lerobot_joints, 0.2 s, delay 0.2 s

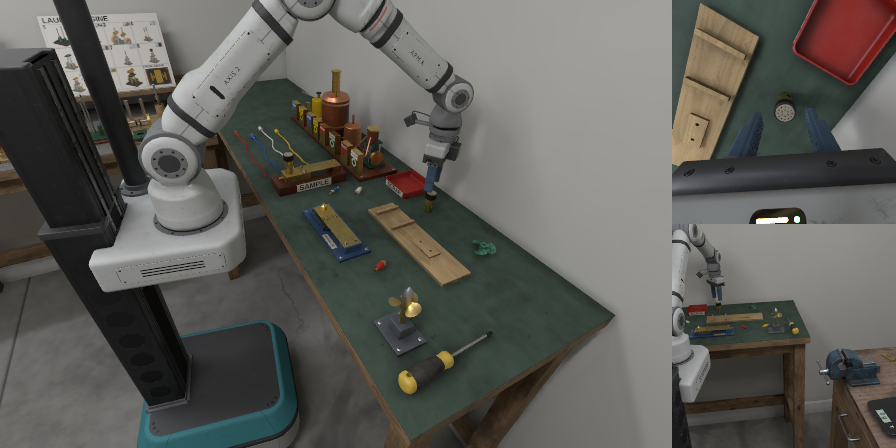R joints 4 39 88 0 53 41, 658 -43 971, 0 0 -100, 71 71 0, 50. Torso joints 529. Camera 199 -725 1426, 23 76 -61, 96 -27 3
{"j1.pos": 4.0, "j2.pos": 39.0, "j3.pos": 88.0, "j4.pos": -0.1, "j5.pos": 53.2, "j6.pos": 40.9, "grip.pos": 45, "t1.pos": 529.2}

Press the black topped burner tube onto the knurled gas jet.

{"j1.pos": 4.1, "j2.pos": 40.4, "j3.pos": 87.1, "j4.pos": -0.2, "j5.pos": 52.3, "j6.pos": 39.3, "grip.pos": 45, "t1.pos": 529.2}
